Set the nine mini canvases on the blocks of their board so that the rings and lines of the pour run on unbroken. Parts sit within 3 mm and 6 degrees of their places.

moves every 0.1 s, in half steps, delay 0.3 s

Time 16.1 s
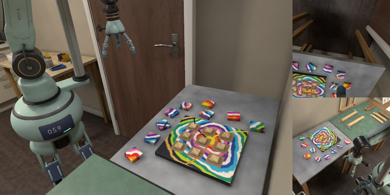C529 R458556487500600500580501561142t500418647i571541647m429541647e393454445

hold
B500501500
B501504500
B502509500
B503513500
B504517500
B505521499
B506525499
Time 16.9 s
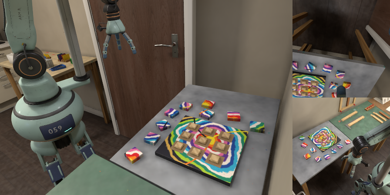C529 R460556488500600500580500560142t500418647i571541647m429541647e396454447

B506528500
B506531500
B507533499
B508535499
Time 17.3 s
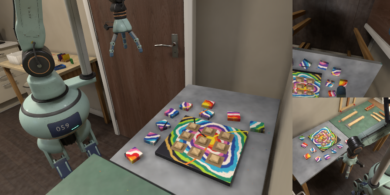C529 R470556492500600500580501560142t500418647i571541647m429541647e406454451

B508537499
B508538500
B509538500
B509537499
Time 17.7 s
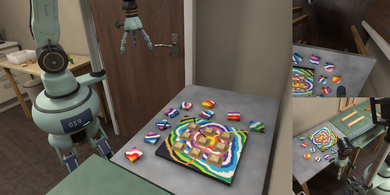C529 R483556498500600500580501560142t500418647i571541647m429541647e419454457

B509538499
B508536499
B507535499
B507532500
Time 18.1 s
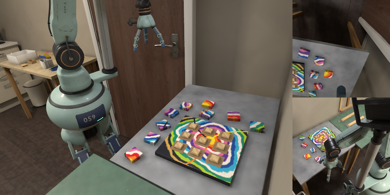C529 R499556505500600500580501560142t500418647i571541647m429541647e435454464

B507530500
B506528500
B505525499
B505521499
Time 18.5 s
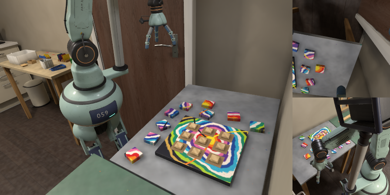C529 R513556511500600499580501560142t500418647i571541647m429541647e448454470

B504516500
B503512500
B502508500
B501504500
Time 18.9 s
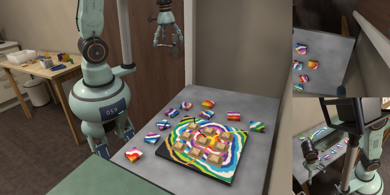C529 R522556515499600499580501560142t500418647i571541647m429541647e457454474

hold
hold
hold
hold
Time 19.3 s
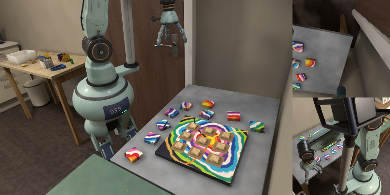C529 R525556516499600500580501560142t500418647i571541647m429541647e459454475

R505504493500498500500t500502500i498499500m502499500
R508508486500496500500t500512500i490494500m510494500
R516514474500492500500i490494500m510494500
R523522462500488500500t500510499i491495499m509495499
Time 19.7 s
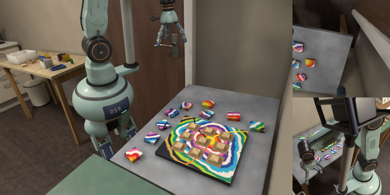C529 R525556516500600500580501560142t500418647i571541647m429541647e459454475

R527526453500486500500t500507499i491495499m509495499
R520520465500490500500t500506500i490495500m510495500
Rt500505500i489494500m511494500
Rt500506500i489494500m511494500
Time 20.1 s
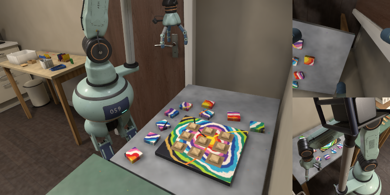C529 R529560509499600500576501566120t500431646i559534647m441534647e462455474

Rt500507500i490494500m510494500
Rt500508500i496497500m504497500
Rt500509500i496497500m504497500
Rt500509500
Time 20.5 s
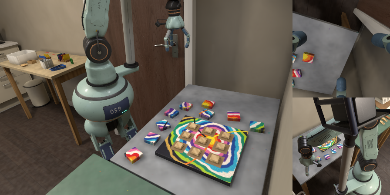C529 R531562507499600500574501568096t500439646i546527647m454527647e463455474

Rt500498500i498499500m502499500
Rt500508500i485492498m515492498
Rt500504500i499500500m501500500
R501500494501498498500t500512499i489494498m511494498
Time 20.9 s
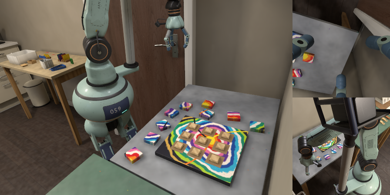C529 R531562507499600500574501568081t500450646i541524647m459524647e463455474

R499500482501496498500t500501500i506503501m494503501
R500502461501492498500
R502504437500486500500i507504501m493504501
R505506415498482499500
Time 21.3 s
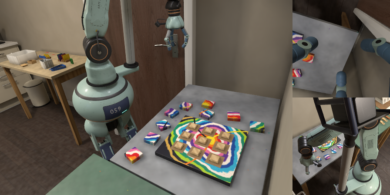C529 R531562506500600500573500568064t500457646i533519646m467519646e462455474

R510512399498478499500t500499500
R518520396498476499500
R528530397498476499500
R540540406498476499500
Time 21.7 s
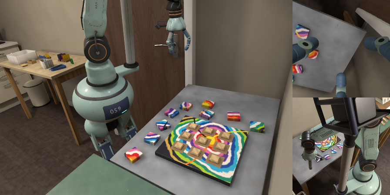C529 R531563491501600501565499576075t500454647i540523647m460523647e460455469

R546552416497476501500
R554564428497476501500
R559574441498476499500
R559580456496478498500
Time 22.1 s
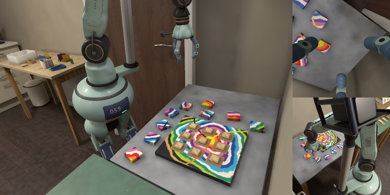C529 R538570469500600501550499587076t500454647i540523647m460523647e469458465

R559590465496476498500
R555596474499476497500
R551598483499476497500
R544596489498478499500
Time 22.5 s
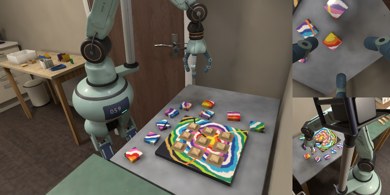C529 R550586457500600500534500594076t500454647i540523647m460523647e487468461

R536588494498480499500
R525572498499484497500
R515548500501490498500
R506524501501494498500
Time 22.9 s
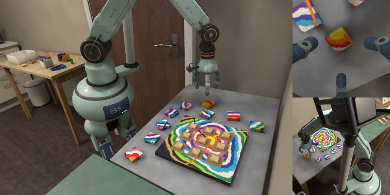C529 R560607454500600500517500598076t500454647i540523647m460523647e503482458

hold
hold
hold
R498508499499502502500t500503500i496498500m504498500
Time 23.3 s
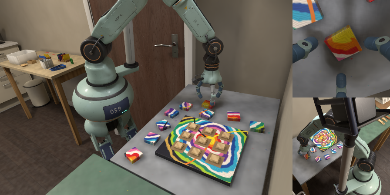C529 R563616453500600500510499599076t500454647i540523647m460523647e507487457

R496516498t500513498i483490497m517490497
R498522499t500505499i494496499m506496499
R498524499t500516497i482490495m518490495
R500524500t500496501i507504501m493504501
